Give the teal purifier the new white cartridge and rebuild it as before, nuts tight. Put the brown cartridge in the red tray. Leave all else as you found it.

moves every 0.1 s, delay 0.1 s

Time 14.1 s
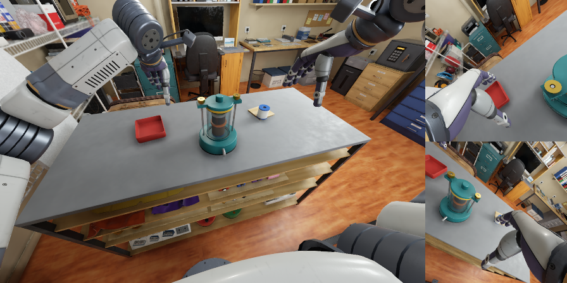C545 R560542342500600500474500597096t515488623i521606624m504606625r487607622l472604602e628540289 L460557369500600500526500403096t515512623i521394624m504394625r487393622l472396602e407542297

hold
R500497500 L500498500
R500491500e500491500 L500491500e500491500
R500483500e500482500 L500482500e500482500
R500475500e500475500 L500474500e500474500
R500470499e499473502 L500470499e501472500
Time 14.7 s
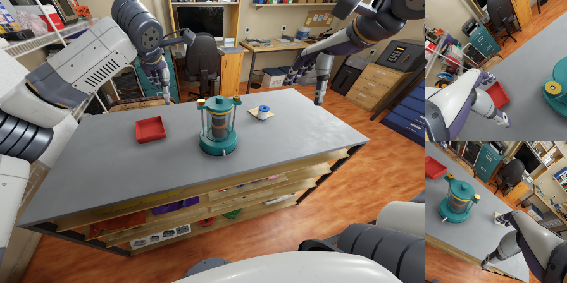C545 R560542342500600500474500597096t515488623i521606624m504606625r487607622l472604602e628539289 L460557369500600500526500403096t515512623i521394624m504394625r487393622l472396602e407540296

R500469500e498473502 L500470500e501473500
R500475500e499477501 L500476500e501477500
R500481500e500480500 L500481500e500481500
R500481500e501480499 L500481500e500480500
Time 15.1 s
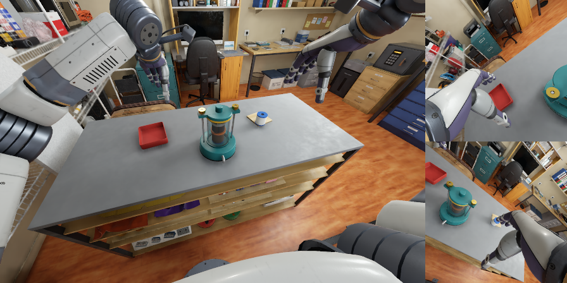C545 R560539342500600500474500597096t515488623i521606624m504606625r487607622l472604602e628538289 L460555369500600500526500403096t515512623i521394624m504394625r487393622l472396602e407540297

R500480500e501479499 L500479500e500479500
R500482500e501480498 L500483500e499480500
R500490500e502486498 L500490500e498486500
R500496500 Le500494501
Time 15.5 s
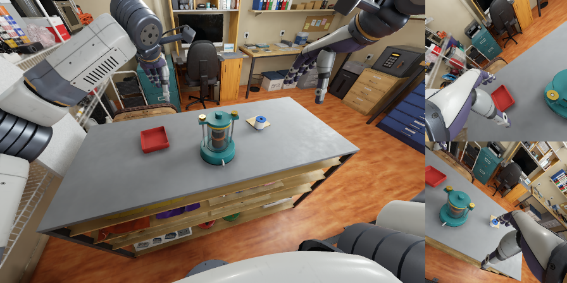C545 R560540342500600500474500597096t515488623i521606624m504606625r487607622l472604602e628539289 L460556369500600500526500403096t515512623i521394624m504394625r487393622l472396602e407541297

hold
hold
L500498500
hold
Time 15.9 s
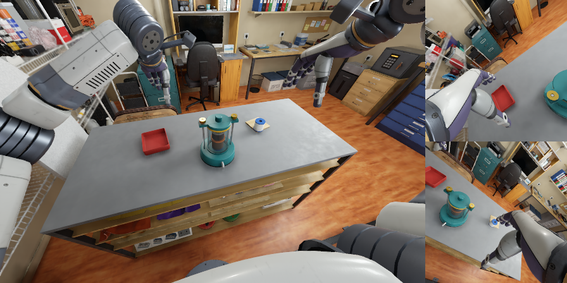C545 R560542342500600500474500597096t515488623i521606624m504606625r487607622l472604602e628540289 L460557369500600500526500404096t515512623i521394624m504394625r487393622l472396602e407542297

B500498500
B500490500
B500475500
B500460500
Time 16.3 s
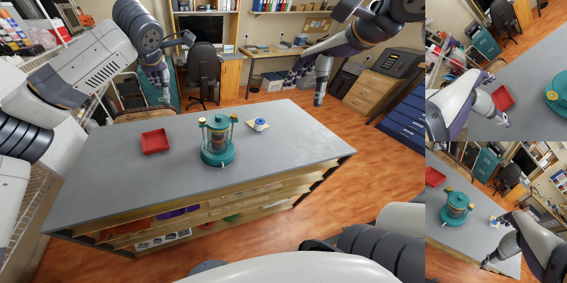C545 R560542342500600500474500597096t515488623i521606624m504606625r487607622l472604602e631540290 L460557369501600500526500404096t515512623i521394624m504394625r487393622l472396602e410542297

B500447500
B500440500
B500439500
B500443500
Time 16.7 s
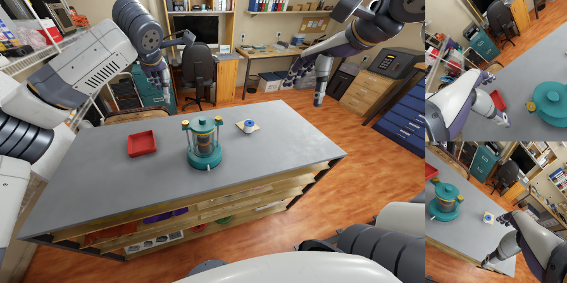C545 R560542342500600500474500597096t515488623i521606624m504606625r487607622l472604602e631540290 L460557369500600500526500403096t515512623i521394624m504394625r487393622l472396602e409542297

B500452500
B500465500
B500481500
hold
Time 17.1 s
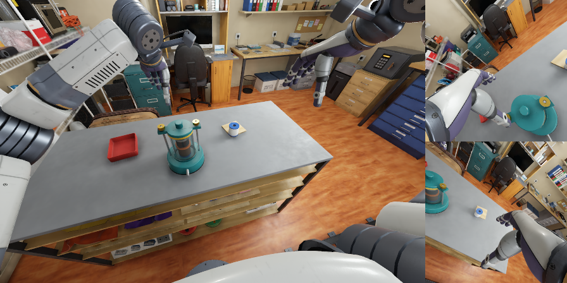C545 R559542342500600500474500597096t515488623i521606624m504606625r487607622l472604602e628540289 L460557369500600500526500404096t515512623i521394624m504394625r487393622l472396602e406542296

hold
hold
hold
hold
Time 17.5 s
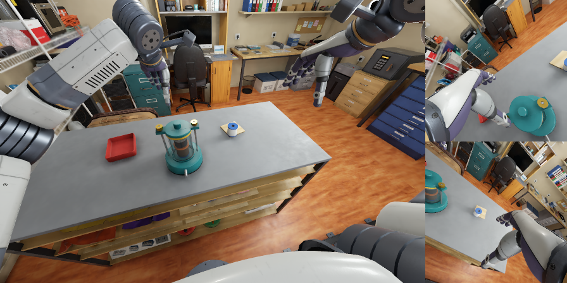C545 R560542342500600500474500597096t515488623i521606624m504606625r487607622l472604602e629540289 L460557369500600500526500404096t515512623i521394624m504394625r487393622l472396602e408542297

hold
hold
hold
hold
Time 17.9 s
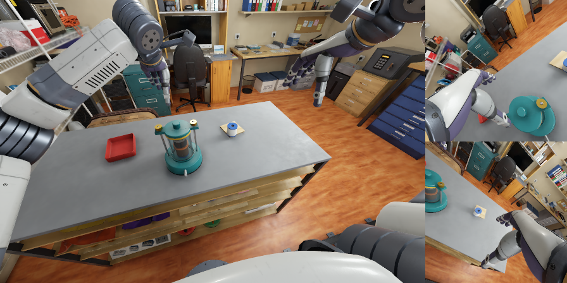C545 R560542342500600500474500597096t515488623i521606624m504606625r487607622l472604602e628540289 L460557369500600500526500403096t515512623i521394624m504394625r487393622l472396602e407542297

R498501501499501500500
R494503505498503501500
R487506509496506502500e493491510
R480509514495510502500e489486515
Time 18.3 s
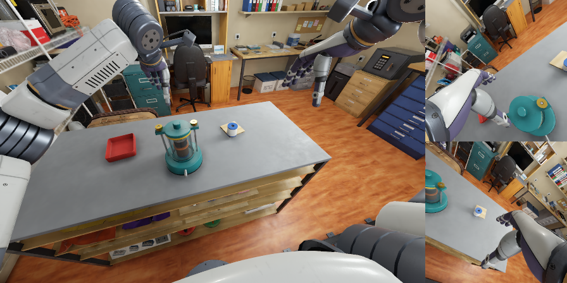C545 R558543343499600498476501597096t515488623i521606624m504606625r487607622l472604602e627539291 L460557369500600500526500403096t515512623i521394624m504394625r487393622l472396602e407542297

R474512518493514502500e484480520
R471515521493518502500e479476523
R470518523494521501500e475472523
R472519524496524499500e472468522
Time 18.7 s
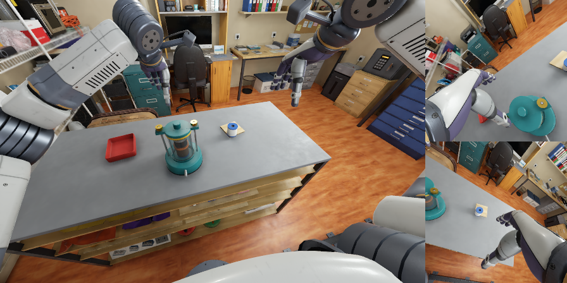C545 R548548349495599490495510599096t515488623i521606624m504606625r487607622l472604602e620530299 L460557369500600500526500404096t515512623i521394624m504394625r487393622l472396602e407542297

R477518525498526497500e471466519
R484517525501528496500e470464515
R490515524503527496500e471466510
R496511523506525496500e473469507
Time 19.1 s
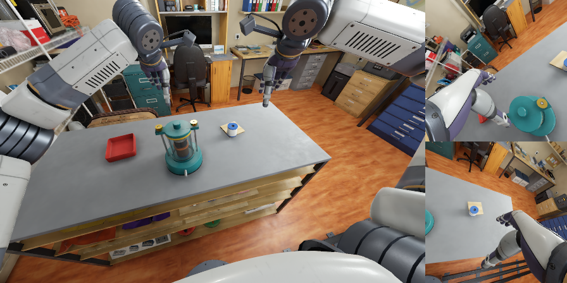C545 R540554359496599489530511595096t515488623i521606624m504606625r487607622l472604602e608517305 L460557369500600500526500404096t515512623i521394624m504394625r487393622l472396602e407542297

R501507520507521496500e477474504
R504504516507517496500e481479502
R504502511505512497500e487486500
Re492492500
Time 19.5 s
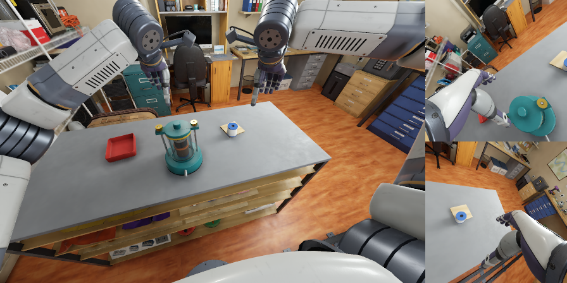C545 R541557366499600498554502584096t515488623i521606624m504606625r487607622l472604602e601509306 L460557369500600500526500403096t515512623i521394624m504394625r487393622l472396602e407542297

R501500502501502499500
hold
hold
hold
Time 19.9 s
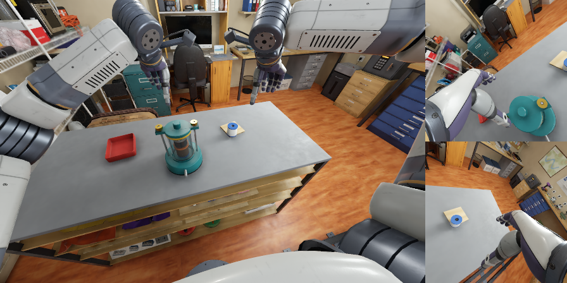C545 R541557367500600500557500582096t515488623i521606624m504606625r487607622l472604602e600508306 L460557369500600500526500403096t515512623i521394624m504394625r487393622l472396602e407542297

hold
Lr500501500
Li501500500m501500500r500518501l500505503
Li502500500r501547490l503533506
Lm502500500r502563461l507560489
Li502500500r502546449l507559460
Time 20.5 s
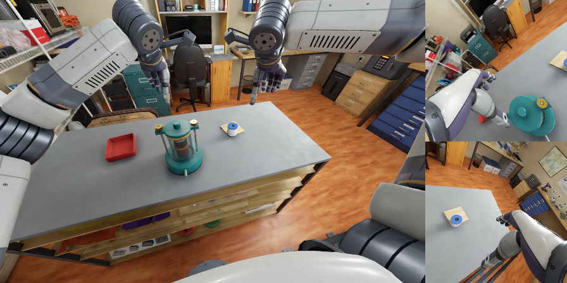C545 R541557367500600500557500582096t515488623i521606624m504606625r487607622l472604602e600508306 L460557369500600500526500403096t515512623i523395624m505394625r488440611l476429608e407542297

Lr501520456l502532454
Ll501506468
Lr501501493l500499489
Lr501500498l501500498
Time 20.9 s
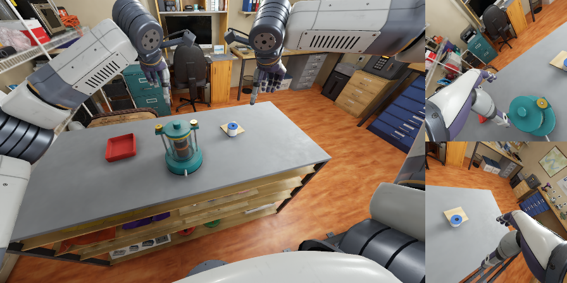C545 R541557367500600500557500582096t515488623i521606624m504606625r487607622l472604602e600508306 L460557369500600500526500403096t515512623i524395624m506394625r490460568l478461562e407542297

Rr500499500 Lr501500499l501500498
Ri501500500m501500500r500482501l500495503 Lr500500499
Ri502500500r501452490l503467506
Rm502500500r502437461l507440489
Ri502500500r502454449l507441460
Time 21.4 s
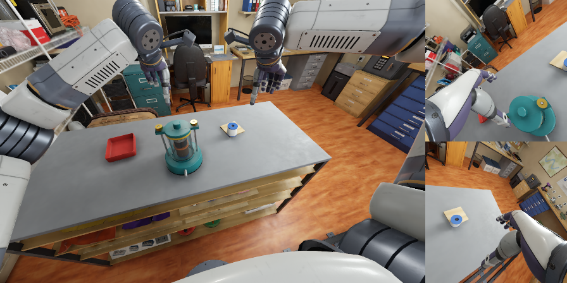C545 R541557367500600500557500582096t515488623i522605624m505606625r488573619l474585609e600508306 L460557369500600500526500403096t515512623i524395624m506394625r490460566l479461560e407542297

Rr502480458l502468454
Rr501497482l501493468
Rl501501491
Rr500500495l501501496 Lt500496501i500506501m500505500
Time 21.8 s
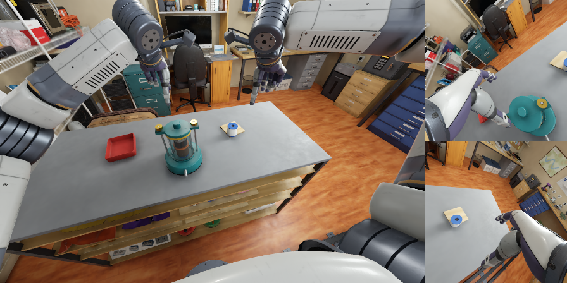C545 R541557367500600500557500582096t515488623i524605624m506606625r490540570l478539563e600508306 L460557369500600500526500403096t515512623i524395624m506394625r490460566l479461560e407542297

Rr500501496 L499501499500503500500t500488501i500515501m500512500
Rr500500498l500500498 L498503498500507500500t500489501i500514501m500512500
Rr500500499l500500499 L496506496500513500500t500487500i500511500m500512500
L495507494500517500500t500488500i500511500m500512500
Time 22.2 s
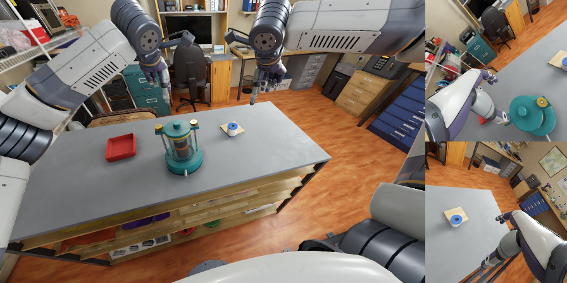C545 R541557367500600500557500582096t515488623i524605624m506606625r490540567l479539560e600508306 L460558368500600500521500402079t515501624i524409626m506405625r490460566l479461560e404544296

L494508493500520500500t500487500i500511500m500512500
L494509493500521500500t500486500i500511500m500512500
L494509493500522500500t500488500i500512500m500512500
L494509493500522499500t500490500i500505500m500512500
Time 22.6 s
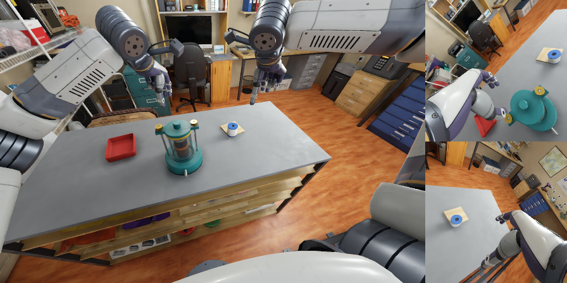C545 R541557367500600500557500582096t515488623i524605624m506606625r490540566l479539560e600508306 L458561366500600500495500400050t515486624i524422626m506420625r490460566l479461560e398549292

L494509493500521499500t500493500i500506500m500505500
L494509493500521500500t500498500m500504500
L494509493500521500500t500501500i500501500m500501500
L494509493500522500500t500495499i500504499m500505499r500500499l500500499
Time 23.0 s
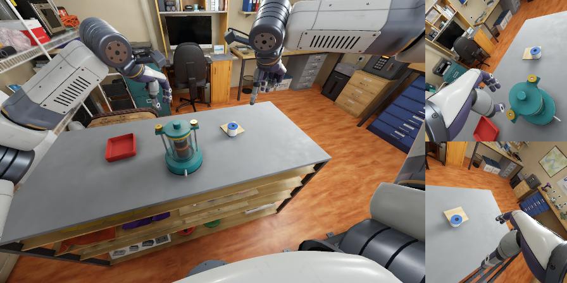C545 R541557367500600500557500582096t515488623i524605624m506606625r490540566l479539560e600508306 L455564363500600500467500406035t515478624i524429626m506428625r490460566l479461560e393554289

L494509494500522500500t500498500i500501500m500501500r500499500
L494509494500521500500t500494499i500504499m500503499r500500499
L494509494499521500500t500501500i500499500m500499500r500500501
L494509493499521500500e495507495
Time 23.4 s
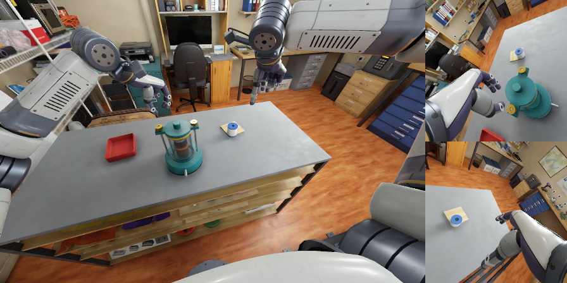C545 R541557367500600500557500582096t515488623i524605624m506606625r490540566l479539560e600508306 L453568361500600500442500419029t515475624i524431625m506431625r490460566l479461559e390558286

L494509493500522500500e496506496
L494509493500522500500
L494509493500521500500
L494508494500520500500
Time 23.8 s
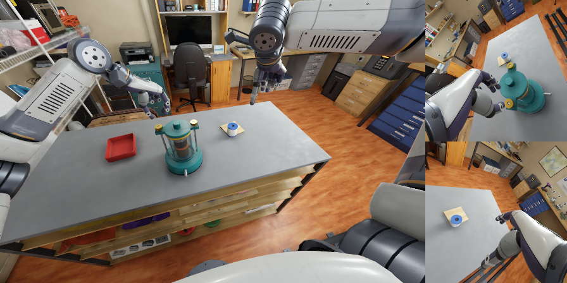C545 R541557367500600500557500582096t515488623i524605624m506606625r490540566l479539560e600508306 L451571358500600500421500439032t515477624i524430625m506430625r490460566l479461559e390560285

L495507495500517500500
L496505496500513500500
hold
hold
